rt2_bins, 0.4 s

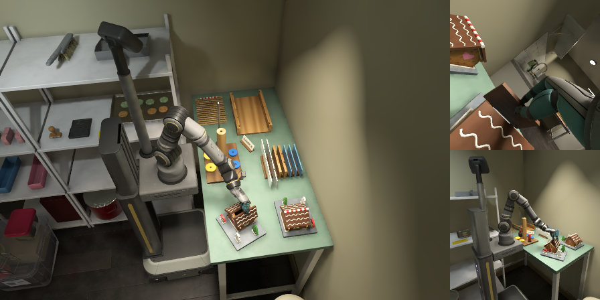R 367 -303 979, 5 -43 -90, 32 -85 43, 0, tips 13 30 104, 13 47 105, 6 37 54. Base. Camera 176 -985 2243, 10 64 -77, 99 -17 -1

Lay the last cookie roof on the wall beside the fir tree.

0 126 134 127 128 128 128 245 128 124 129 127 132 129 128 128 129 128 128 128
